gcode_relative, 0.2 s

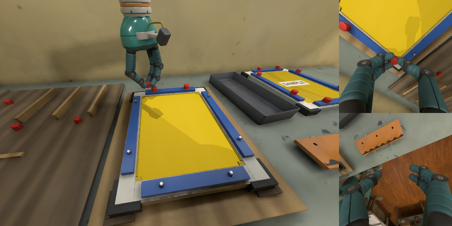R 334 -428 203, 0 0 -100, 1 -100 0, 60, tips 0 -39 145, 12 38 146, -12 38 146. L 477 142 96, 1 0 -100, -86 52 -1, 6, tips 0 12 144, 12 -11 145, -12 -12 146. Base. Head 12 41. Camera 191 17 246, 74 15 -66, 20 -98 0

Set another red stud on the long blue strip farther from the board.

T1 G91 G1 X0.0 Y0.0 Z0.0 A0.0 B0.0 C0.0 S59.9
T2 G91 G1 X9.3 Y-58.0 Z0.1 A-0.1 B0.1 C-6.0 S0.0
